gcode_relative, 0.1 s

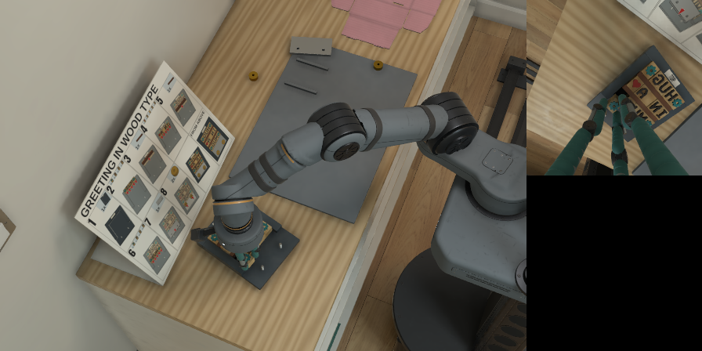R 529 304 54, -1 0 -100, 97 -25 -1, 27. Base. Camera 142 825 1644, 24 -40 -88, -91 -41 -6

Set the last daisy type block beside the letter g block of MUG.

G91 G1 X-0.2 Y-0.4 Z-4.1 A0.0 B0.0 C0.0 S20.8
